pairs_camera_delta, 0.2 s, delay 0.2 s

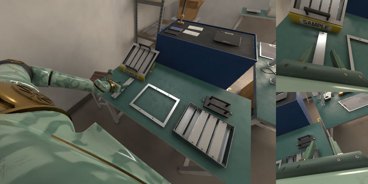R 532 137 329, 57 -10 82, 72 55 -43, 46. L -108 -55 706, 46 -15 87, 82 45 -36, 56. Base. Head 35 52. Camera 573, 0 -62 -79

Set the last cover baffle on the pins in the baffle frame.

R: position x=+0 y=+0 z=+0 grip=-1 | L: position x=-2 y=+13 z=+22 | base forward=+0 left=+0 turn_left=+0.0
